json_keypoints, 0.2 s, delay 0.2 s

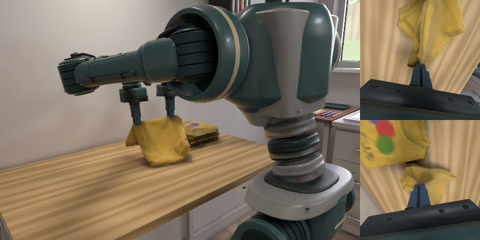R 509 -80 947, -9 5 -100, -100 -1 9, 4. L 497 84 949, -8 -5 -100, -100 -1 8, 2. Base. Camera -342 607 1186, 74 -64 -23, -66 -75 -2
{"right": {"points": [519.2, -85.5, 1066.3, 520.8, -79.6, 945.9, 497.2, -79.9, 947.9]}, "left": {"points": [506.8, 89.1, 1068.3, 486.2, 83.6, 949.6, 508.5, 83.7, 947.9]}, "base": [0.0, 0.0, 0.000]}

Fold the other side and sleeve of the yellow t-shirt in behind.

{"right": {"points": [549.9, -83.6, 1032.1, 556.6, -77.3, 911.8, 531.7, -77.7, 913.0]}, "left": {"points": [531.2, 90.3, 1036.2, 515.4, 85.2, 916.8, 539.2, 85.4, 916.0]}, "base": [0.0, -0.1, 0.000]}
